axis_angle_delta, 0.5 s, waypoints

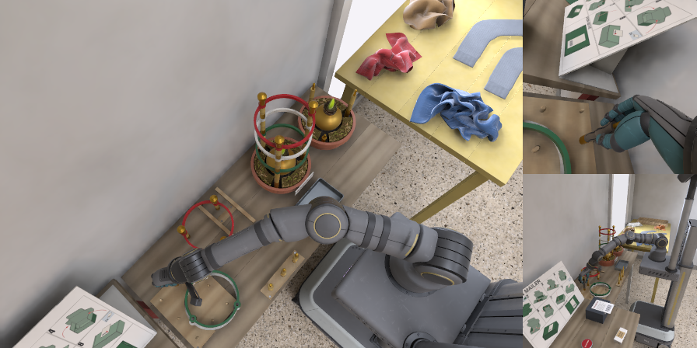R 525 450 86, 0 0 -100, 72 70 0, 13, tips 13 26 105, 20 51 106, 6 52 105. Base. Camera 255 350 1106, 27 -28 -92, -75 -66 -2

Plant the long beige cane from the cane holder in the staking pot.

position: 0.4 -0.7 3.9; gripper: 2.8; thumb: 0.0 -0.7 0.0; index: 0.0 0.9 0.0; middle: 0.0 0.8 0.0
base: 0.0 0.0 0.0
